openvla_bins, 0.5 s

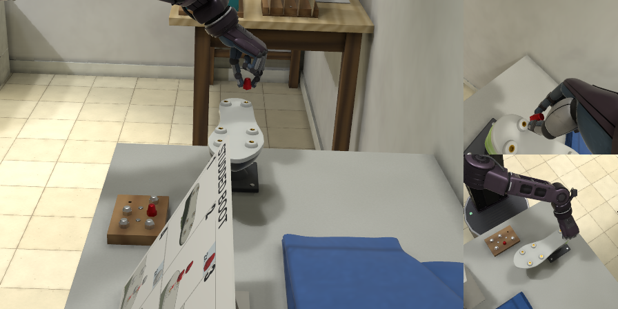R 30 -139 1469, -4 90 43, 100 3 2, 4, tips 13 27 105, 14 50 106, 6 38 53, -9 36 47, -18 35 43. Base. Camera 1499, 4 -90 -43

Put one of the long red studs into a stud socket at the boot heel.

128 143 136 128 128 128 0 128 128 128 128 128 128 128 128 128 128 128 128 128 128 128 128 128 128
